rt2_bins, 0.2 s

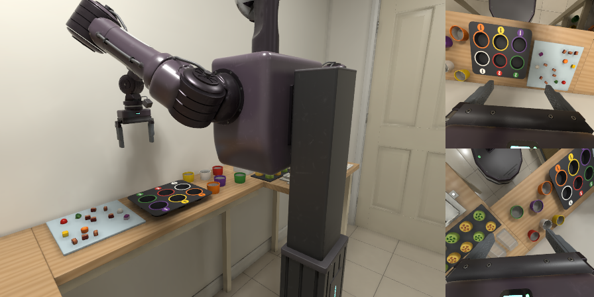R 390 -388 228, 16 27 -95, 54 78 32, 110. L 532 125 265, 0 0 -100, 0 100 0, 110. Base. Camera -316 565 442, 66 -71 -23, -74 -68 -2

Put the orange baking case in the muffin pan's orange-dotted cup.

0 131 152 105 144 132 130 0 128 128 128 128 128 128 0 128 128 128
